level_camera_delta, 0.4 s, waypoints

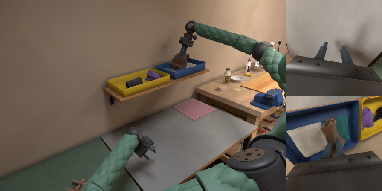R 273 355 1416, -35 91 -24, -74 -43 -52, 13. L -7 775 828, 38 88 28, -71 47 -52, 43. Camera 856, -3 43 90, 100 6 0

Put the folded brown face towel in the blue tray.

R536514526496500505497 L500500500
